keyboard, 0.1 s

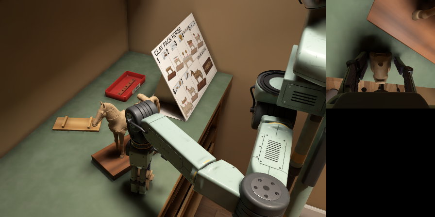R -42 772 665, 0 100 0, 28 0 96, 70. Base. Camera 792, 1 60 80, 100 -2 0

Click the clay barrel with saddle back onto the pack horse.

> x24
